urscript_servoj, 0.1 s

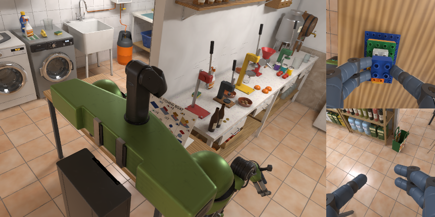R joints -1 8 131 -7 -81 129, 577 -305 388, 40 -59 -70, -84 -54 -2, 43, tips 0 -30 145, 12 30 146, -12 30 146. L joints 55 37 50 31 -63 123, 491 715 117, -4 -1 -100, 99 10 -4, 25, tips 0 22 145, 12 -20 146, -12 -20 145. Torso joints 816. Base. Camera -315 -373 1259, 63 52 -58, 69 -71 12
servoj([-0.0207, 0.1418, 2.2815, -0.1229, -1.4074, 2.2505]) # right
rq_move(168) # right
set_thumb([0.000, -0.030, 0.145]) # right
set_index([0.012, 0.030, 0.146]) # right
set_middle([-0.012, 0.030, 0.146]) # right
servoj([0.9523, 0.6485, 0.8677, 0.5451, -1.1070, 2.1432]) # left
rq_move(205) # left
set_thumb([0.000, 0.022, 0.145]) # left
set_index([0.012, -0.020, 0.146]) # left
set_middle([-0.012, -0.020, 0.145]) # left
set_torso([0.816])
set_base([0.000, 0.000, 0.0000])

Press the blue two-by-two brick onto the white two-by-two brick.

servoj([-0.0221, 0.1420, 2.2814, -0.1246, -1.4077, 2.2512]) # right
rq_move(169) # right
set_thumb([0.000, -0.031, 0.145]) # right
servoj([0.9473, 0.6664, 0.8152, 0.5310, -1.0798, 2.1375]) # left
rq_move(235) # left
set_thumb([0.000, -0.008, 0.131]) # left
set_index([0.012, 0.007, 0.133]) # left
set_middle([-0.012, 0.007, 0.132]) # left
set_base([0.000, 0.000, -0.0002])
